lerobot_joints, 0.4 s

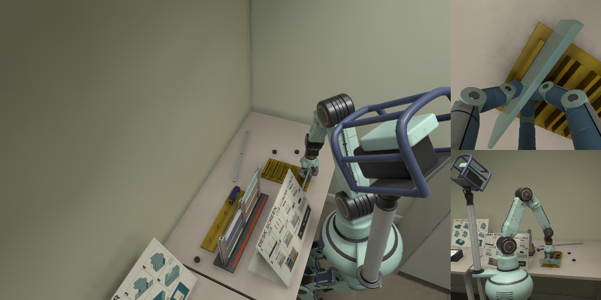R joints 59 20 135 24 22 -71, 146 -296 49, 0 0 -100, 98 -18 0, 3, tips 0 -12 146, 6 6 144, -6 6 143. Torso joints 224. Base. Camera 213 721 1266, 24 -65 -72, -96 -27 -8
{"j1.pos": 59.3, "j2.pos": 19.7, "j3.pos": 135.0, "j4.pos": 23.8, "j5.pos": 21.8, "j6.pos": -70.9, "grip.pos": 2, "thumb_x.pos": 0.0, "thumb_y.pos": -12.1, "thumb_z.pos": 145.7, "index_x.pos": 6.1, "index_y.pos": 5.6, "index_z.pos": 144.0, "middle_x.pos": -5.9, "middle_y.pos": 5.5, "middle_z.pos": 143.4, "t1.pos": 224.3, "forward.pos": 0.0, "left.pos": 0.0, "turn_left.pos": 0.0}

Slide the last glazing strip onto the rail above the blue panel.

{"j1.pos": 61.4, "j2.pos": 8.1, "j3.pos": 132.7, "j4.pos": 15.4, "j5.pos": 35.3, "j6.pos": -63.5, "grip.pos": 0, "thumb_x.pos": 0.0, "thumb_y.pos": 1.9, "thumb_z.pos": 137.5, "index_x.pos": -7.8, "index_y.pos": -4.6, "index_z.pos": 133.6, "middle_x.pos": 6.1, "middle_y.pos": -3.4, "middle_z.pos": 134.1, "t1.pos": 224.4, "forward.pos": 0.0, "left.pos": 0.0, "turn_left.pos": 0.0}
